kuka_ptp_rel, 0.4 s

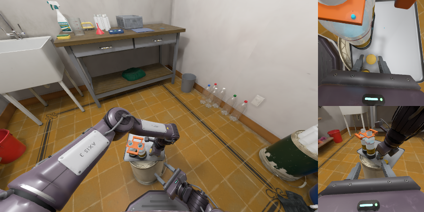R joints 5 55 -85 122 34 -10 -159, 302 -13 519, 64 66 -39, 72 -70 0, 61. L joints 77 -13 -132 60 -73 -2 69, 448 51 416, 7 40 -91, 99 -16 0, 42. Torso joints 434. Base. Camera 136 -1 1149, 72 0 -69, 0 -100 0

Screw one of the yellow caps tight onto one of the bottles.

R: PTP_REL {A1 0.01, A2 0.04, A3 0.01, A4 0.08, A5 -0.01, A6 -0.04, A7 0.00}
L: PTP_REL {A1 -0.25, A2 -0.14, A3 -0.06, A4 -0.39, A5 -0.02, A6 0.04, A7 -0.16}
L: GRIP(23.7)
